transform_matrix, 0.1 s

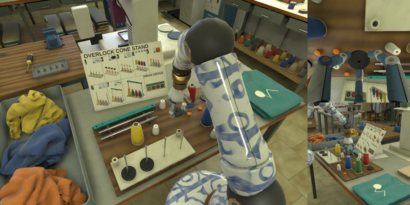R 509 -112 92, 0 0 -100, 51 86 0, 51, tips 0 -30 147, 29 17 147, -31 18 147. Base. Camera 28 261 732, 63 -33 -70, -47 -88 -1
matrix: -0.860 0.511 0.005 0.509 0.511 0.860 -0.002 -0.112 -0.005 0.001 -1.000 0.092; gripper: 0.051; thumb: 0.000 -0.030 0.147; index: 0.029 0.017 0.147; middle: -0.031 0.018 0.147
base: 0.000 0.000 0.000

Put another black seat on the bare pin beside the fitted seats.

matrix: -0.860 0.511 -0.001 0.486 0.511 0.860 -0.001 -0.087 0.001 -0.002 -1.000 0.130; gripper: 0.036; thumb: 0.000 -0.024 0.145; index: 0.021 0.012 0.144; middle: -0.023 0.014 0.145
